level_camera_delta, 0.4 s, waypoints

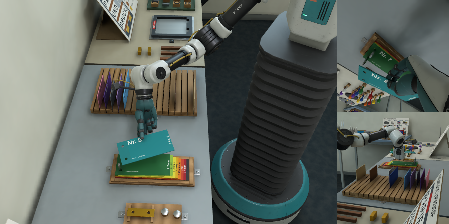R -93 926 727, 6 15 -99, 3 99 15, 0, tips 15 41 124, 24 54 125, 7 54 125, -10 42 56, -22 42 51. Base. Camera 1853, 0 74 68, 100 0 0

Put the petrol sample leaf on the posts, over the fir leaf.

R497526485492540498500t502520492i497491496m499490495r500500500l500500500 B500500500
